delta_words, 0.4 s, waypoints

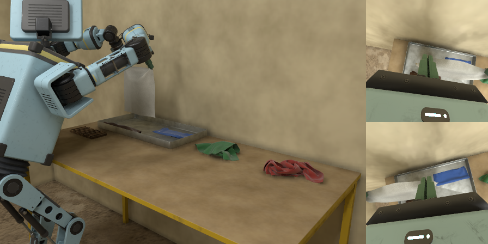R -175 193 1903, 38 82 43, 75 0 -67, 3. L -314 192 2027, 39 82 42, 74 -1 -67, 2. Base. Camera 1366, 0 26 97, 100 -1 0

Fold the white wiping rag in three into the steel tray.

R right 1 near 1 tipaway 0 open 2 L left 1 tipaway 0 close 2 B500509500
